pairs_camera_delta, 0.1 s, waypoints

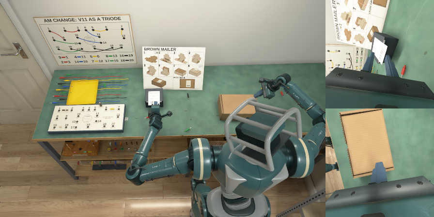R 586 -80 1518, -40 38 83, 1 -91 42, 0. L -43 -17 1527, -2 -50 87, 2 87 50, 30. Base. Camera 1360, -2 -57 -82

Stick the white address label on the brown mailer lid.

R: position x=+0 y=+1 z=+0 rotation rx=+0.4 ry=-0.2 rz=+0.0 | L: position x=-10 y=+16 z=+6 rotation rx=+3.4 ry=+0.1 rz=-0.1 | base forward=+0 left=+0 turn_left=+0.0
